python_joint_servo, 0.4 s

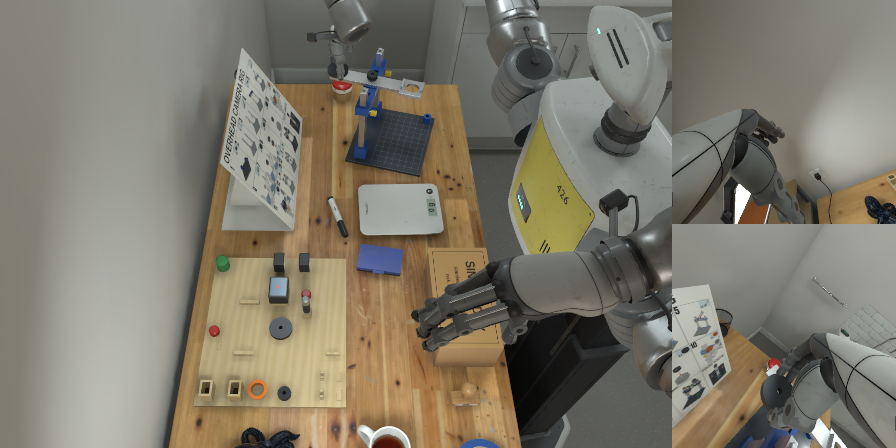R joints 87 114 -103 113 -114 84 -65, 382 -626 297, 1 0 -100, -8 -100 0, 45, tips 13 16 134, 26 78 136, 7 77 135, -11 47 60. L joints 62 106 4 133 -87 87 -122, 384 287 659, 49 3 -87, -87 -1 -49, 104, tips 9 10 133, 25 -112 135, 6 -113 135, -11 -113 131. Torso joints 924. Base. Camera 571 541 1229, -9 -58 -81, -99 16 0
right.servo_j([1.526, 1.985, -1.799, 1.971, -1.992, 1.464, -1.139])
right.gripper.move(0.045)
right.move_thumb(0.013, 0.016, 0.134)
right.move_index(0.026, 0.078, 0.136)
right.move_middle(0.007, 0.077, 0.135)
right.move_ring(-0.011, 0.047, 0.060)
left.servo_j([1.089, 1.858, 0.077, 2.315, -1.516, 1.521, -2.134])
left.gripper.move(0.104)
left.move_thumb(0.009, 0.010, 0.133)
left.move_index(0.025, -0.112, 0.135)
left.move_middle(0.006, -0.113, 0.135)
left.move_ring(-0.011, -0.113, 0.131)
torso.move(0.924)
base.move(0.000, 0.000, 0.000)

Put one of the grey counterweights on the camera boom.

right.servo_j([1.578, 2.039, -1.944, 1.827, -2.015, 1.332, -1.241])
right.gripper.move(0.030)
right.move_thumb(0.012, 0.032, 0.132)
right.move_index(0.025, 0.070, 0.134)
right.move_middle(0.007, 0.070, 0.133)
right.move_ring(-0.011, 0.046, 0.060)
left.servo_j([1.083, 1.852, 0.084, 2.313, -1.520, 1.527, -2.137])
